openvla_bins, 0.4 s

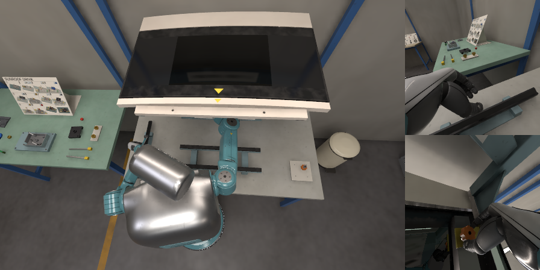R -137 -392 970, -8 -43 -90, -61 -69 39, 15, tips 11 26 124, 15 67 125, 7 44 65. L -424 57 1353, 10 -11 99, 99 4 -10, 23, tips 15 -28 124, 22 -66 125, 4 -65 126. Base. Camera 1336, -8 -43 -90

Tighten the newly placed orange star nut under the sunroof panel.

128 128 129 125 110 88 0 128 128 128 128 128 128 128 129 127 128 128 128 128 128 128 61 128 128 128 128 128 128 128 128 128 128 128 128
